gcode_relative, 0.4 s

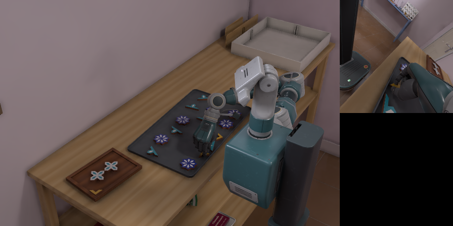R 347 -177 861, 0 2 -100, -11 99 2, 0, tips 15 38 124, 16 57 125, 6 44 71, -9 40 63, -21 39 57. Base. Camera -396 1088 2091, 48 -66 -58, -81 -59 0

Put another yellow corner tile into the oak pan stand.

G91 G1 X31.3 Y23.4 Z33.6 A0.1 B-0.1 C-1.0 S0.4
M100 (index) -0.4 -1.5 -0.6
M100 (middle) 0.1 0.3 -4.6
M100 (ring) 0.1 0.0 -4.3
M100 (little) -0.3 1.0 -3.1
